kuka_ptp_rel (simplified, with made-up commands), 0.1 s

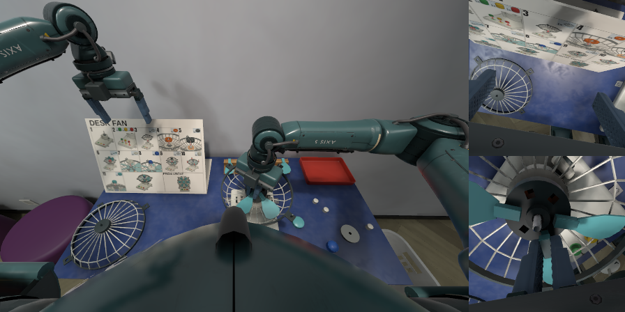R joints 80 30 -92 116 -94 85 -58, 339 -56 968, -11 7 -99, -58 -82 1, 11. L joints 103 54 -90 90 -82 101 -144, 490 309 1126, -1 1 -100, -1 -100 -1, 110. Torso joints 463. Base. Head 0 48. Camera 108 0 1389, 67 0 -74, 0 -100 0

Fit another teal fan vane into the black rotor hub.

R: PTP_REL {A1 -0.05, A2 0.02, A3 -0.04, A4 0.13, A5 -0.09, A6 -0.03, A7 0.12}
R: GRIP(0.0)
